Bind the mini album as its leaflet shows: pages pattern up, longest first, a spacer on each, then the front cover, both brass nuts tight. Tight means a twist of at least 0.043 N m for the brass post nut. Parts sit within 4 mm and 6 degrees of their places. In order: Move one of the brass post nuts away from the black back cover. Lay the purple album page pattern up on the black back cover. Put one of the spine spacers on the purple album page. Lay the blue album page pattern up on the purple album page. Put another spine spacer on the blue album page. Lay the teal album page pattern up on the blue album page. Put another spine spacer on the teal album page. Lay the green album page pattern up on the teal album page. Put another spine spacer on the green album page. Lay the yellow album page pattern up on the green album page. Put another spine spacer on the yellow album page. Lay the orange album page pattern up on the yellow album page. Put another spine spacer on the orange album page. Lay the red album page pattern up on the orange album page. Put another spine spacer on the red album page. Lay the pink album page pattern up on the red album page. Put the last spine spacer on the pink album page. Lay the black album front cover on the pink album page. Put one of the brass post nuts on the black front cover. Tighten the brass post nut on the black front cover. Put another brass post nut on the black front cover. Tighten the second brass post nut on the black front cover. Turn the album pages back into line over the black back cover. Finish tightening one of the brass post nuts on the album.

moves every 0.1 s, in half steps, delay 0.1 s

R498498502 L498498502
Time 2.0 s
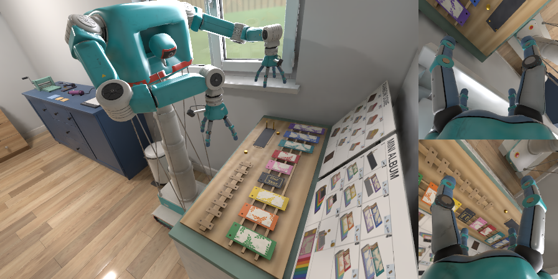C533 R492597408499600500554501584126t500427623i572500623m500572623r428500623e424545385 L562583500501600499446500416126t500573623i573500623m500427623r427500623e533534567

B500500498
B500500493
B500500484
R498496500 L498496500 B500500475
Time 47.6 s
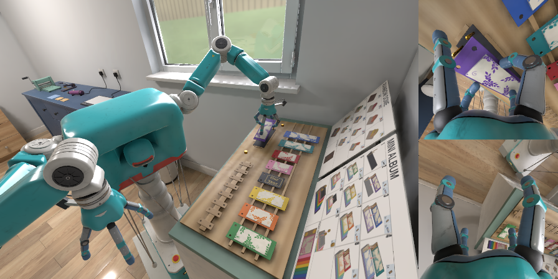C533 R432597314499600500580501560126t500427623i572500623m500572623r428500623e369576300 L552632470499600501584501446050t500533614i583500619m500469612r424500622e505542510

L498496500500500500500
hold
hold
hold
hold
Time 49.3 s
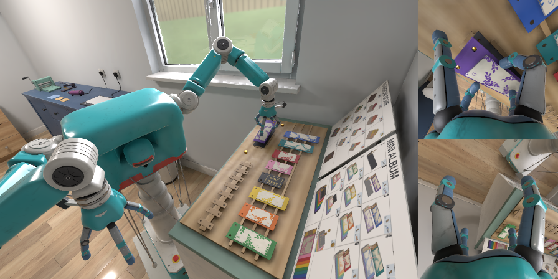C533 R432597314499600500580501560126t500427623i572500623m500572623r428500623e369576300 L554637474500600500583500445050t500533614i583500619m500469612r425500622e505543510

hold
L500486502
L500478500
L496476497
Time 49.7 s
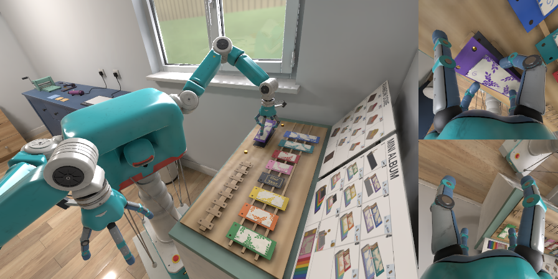C533 R432597314499600500580501560126t500427623i572500623m500572623r428500623e369576300 L554635474500600500583500445050t500533614i583500619m500469612r425500622e505543510

L493480493
L492488487498500500500
L490498484
L493500491
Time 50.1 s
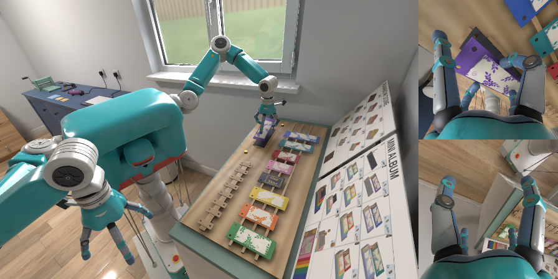C533 R432597314499600500580501560126t500427623i572500623m500572623r428500623e369576300 L552632472500600500583500445050t500533614i583500619m500469612r425500622e503541510

hold
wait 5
L503498507
L506500513
L508504515
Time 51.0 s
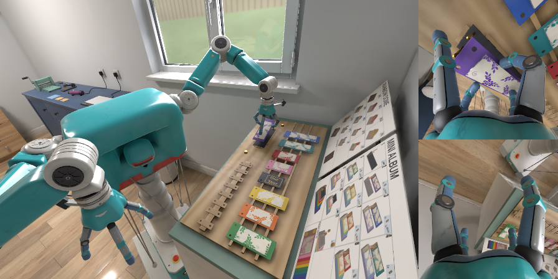C533 R432597314499600500580501560126t500427623i572500623m500572623r428500623e369576300 L552633471500600500583500445050t500533614i583500619m500469612r425500622e504541510

L508506515
L507508509
L501510504502500500500
L500512502
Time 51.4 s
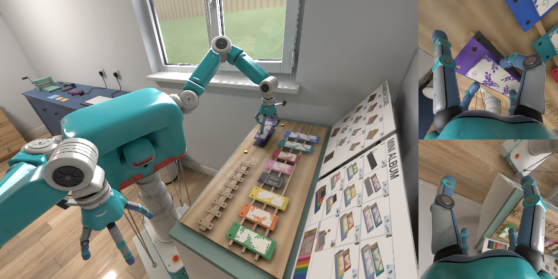C533 R432597314499600500580501560126t500427623i572500623m500572623r428500623e369576300 L554634474500600499584500445050t500533614i583500619m500469612r425500622e504542510

L498510500
hold
L498500502
L500498502
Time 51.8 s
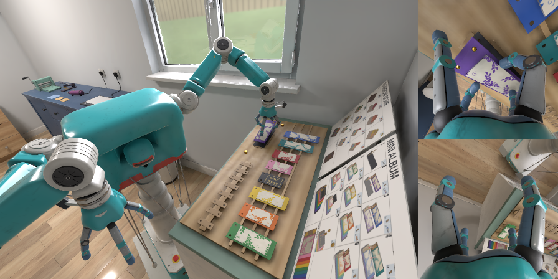C533 R432597314499600500580501560126t500427623i572500623m500572623r428500623e369576300 L554637474500600500584500445050t500533614i583500619m500469612r425500622e505543510

hold
hold
L500502500
L500508500
L498510502
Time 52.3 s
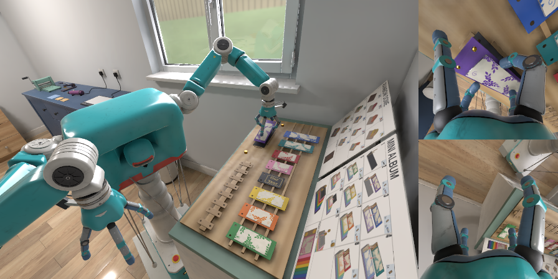C533 R432597314499600500580501560126t500427623i572500623m500572623r428500623e369576300 L554637474500600500583500445050t500533614i583500619m500469612r425500622e506543510

L498508502498500500500
L498504502
L500500500
hold
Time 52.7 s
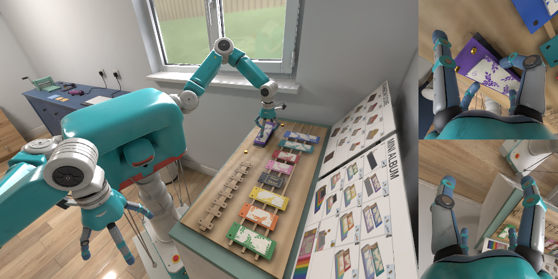C533 R432597314499600500580501560126t500427623i572500623m500572623r428500623e369576300 L554639474500600500584500445050t500533614i583500619m500469612r425500622e506544510

hold
L500506502
L500514502
L498518502
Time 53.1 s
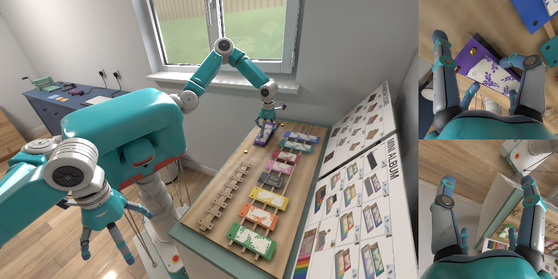C533 R432597314499600500580501560126t500427623i572500623m500572623r428500623e369576300 L554640474500600499583500445050t500533614i583500619m500469612r425500622e507544510

L498516502502500498500
L500510502
Lt500493496m500509496
hold
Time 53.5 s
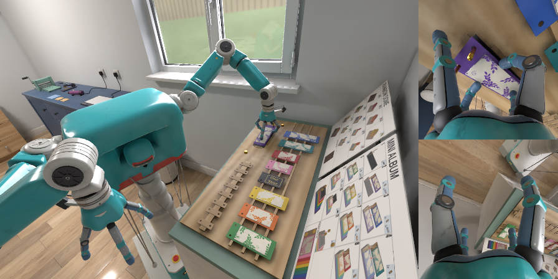C533 R432597314499600500580501560126t500427623i572500623m500572623r428500623e369576300 L554643474501600500583499445046t500532613i583500619m500473611r423500621e508545509

L497502504502500500500
hold
hold
Lt500494497i501500499m500506497r502500501
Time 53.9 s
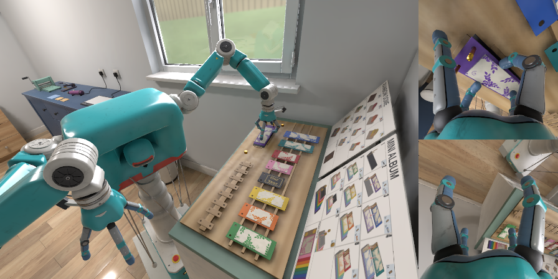C533 R432597314499600500580501560126t500427623i572500623m500572623r428500623e369576300 L554643474500600499583499445046t500532613i583500619m500473611r423500621e508545509

L500498502t500498499m500502499r501500500
L500496502t500501501i501500500m500499500r500500501
L500494502t500502502m500498500r500500501
L498494502t500504504i503500498m500495502r499500500
L498492502t500504504i508500495m500491506r491500495
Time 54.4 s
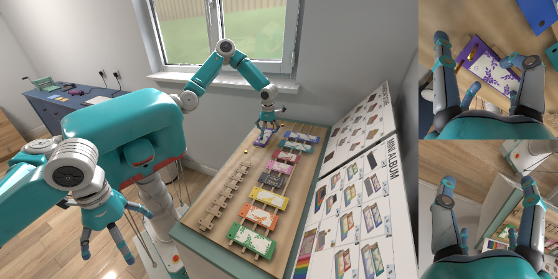C533 R432597314499600500580501560126t500427623i572500623m500572623r428500623e369576300 L554643474500600500583500445048t500533614i582500619m500472611r422500621e508545509

L500492502t500502502i508500494r487500491
L500492500i508500494m500495504r486500491
Li508500494r490500493
Li506500495r493500495
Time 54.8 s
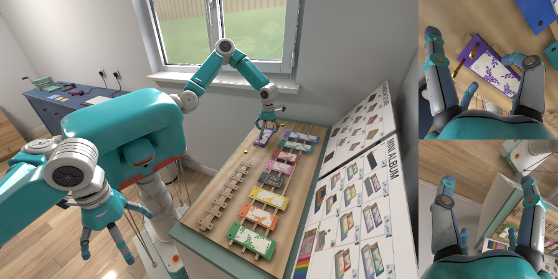C533 R432597314499600500580501560126t500427623i572500623m500572623r428500623e369576300 L554642474500600500583500445060t500537617i590500614m500464616r411500614e508545509

Lt500499499
Lt500501500i502500498
L500496502t500503503m500497504r499500499
L500488502t500511506i503500497m500488506
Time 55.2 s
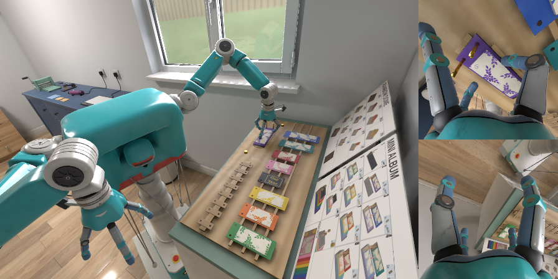C533 R432597314499600500580501560126t500427623i572500623m500572623r428500623e369576300 L554642474500600500583500445061t500537617i594500611m500463617r404500609e507545509

L500476502t500520505m500481505
L498456500t500521503i503500497m500480503
L498444498500498500500i502500498
L495450495500492500500m500493500
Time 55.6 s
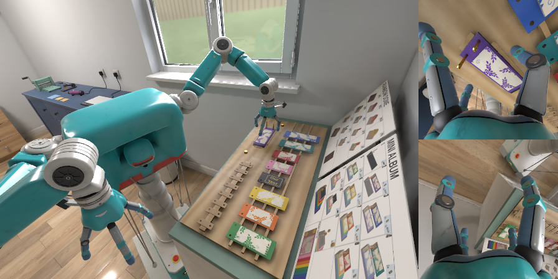C533 R432597314499600500580501560126t500427623i572500623m500572623r428500623e369576300 L554635474501600500583500445102t500558623i594500611m500443624r404500609e505543510

L492466487500482502500
L484482473500462502500
L476492462500440500500i502500498
L469496451500422498500
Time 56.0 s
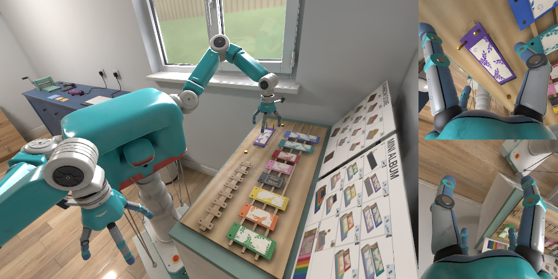C533 R432597314499600500580501560126t500427623i572500623m500572623r428500623e369576300 L551629470500600500593500464109t500562623i593500611m500439623r404500609e503540510

L464498442500410498500
L461500437498404500500i502500498
L463500438498404500500
L463502438500404500500i502500498
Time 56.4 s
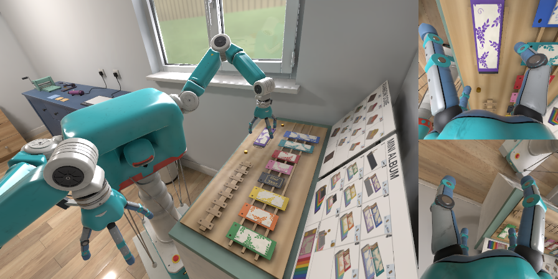C533 R432597314499600500580501560126t500427623i572500623m500572623r428500623e369576300 L544629457500600500596500529110t500562623i592500612m500439623r404500609e505540508

L461504437500404500500i502500498
L461508437500402500500i502500498
L463510438500404500500i502500498
L461512437500402500500
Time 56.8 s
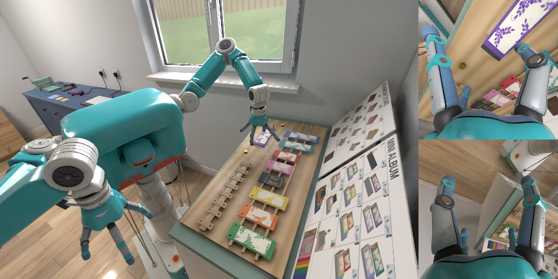C533 R432597314499600500580501560126t500427623i572500623m500572623r428500623e369576300 L536631444500600500554500584110t500562623i591500613m500439623r404500609e511544505

L463512440500402500500
L463512440500404500500i504500497
L461512437500404498500
L461512437500404498500e551600459
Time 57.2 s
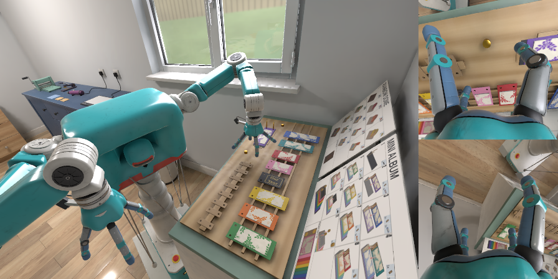C533 R432597314499600500580501560126t500427623i572500623m500572623r428500623e369576300 L527634430500600500486500599110t500562623i591500613m500439623r404500609e522560502

L463512440500406500500i503500497
L466510446500414500500i503500497
L471510455500428500500i503500497
L480506471500450498500
